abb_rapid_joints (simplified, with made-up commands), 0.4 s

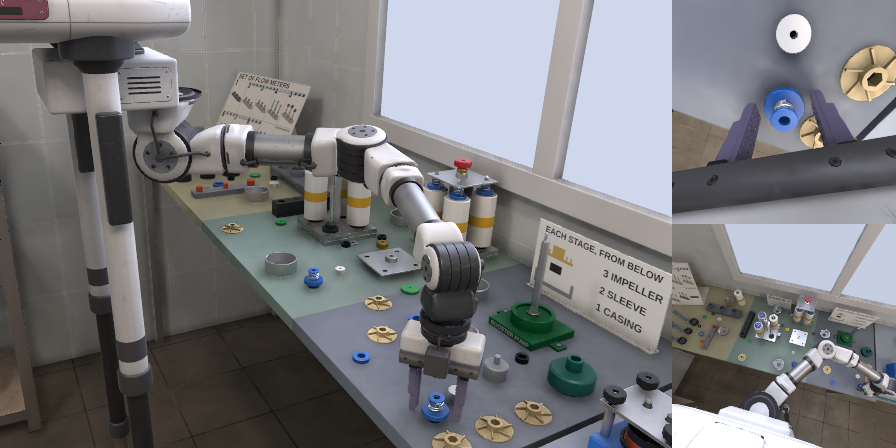R joints 29 93 101 80 85 79 32, 467 -554 23, 0 -1 -100, 64 -76 1, 53. Torso joints 664. Base. Camera -38 -1109 588, 47 80 -36, 87 -49 4
MoveAbsJ [28.6,93.1,101.0,79.5,85.1,79.2,32.4], v10, fine, tool0;
g_MoveTo 53.1;
Set_torso [663.9];
Set_base [0.0,0.0,0.0];

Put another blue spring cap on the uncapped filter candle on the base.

MoveAbsJ [28.5,93.8,100.6,79.8,84.6,79.8,32.4], v10, fine, tool0;
g_MoveTo 35.1;
Set_base [-0.1,0.2,0.0];
